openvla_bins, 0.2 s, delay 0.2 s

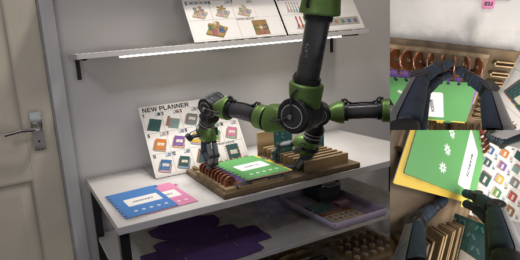R 307 115 1555, -68 50 53, -54 -84 10, 26, tips 0 -22 145, 12 21 147, -12 21 146. L 53 124 1550, 10 98 17, -39 -12 91, 4, tips 0 10 144, 12 -11 146, -12 -11 146. Base. Camera 1295, -8 -98 -21

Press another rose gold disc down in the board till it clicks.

128 128 128 128 128 128 55 128 128 128 128 128 128 128 128 128 124 124 134 128 128 128 10 128 129 128 128 127 129 128 126 129 128 128 128
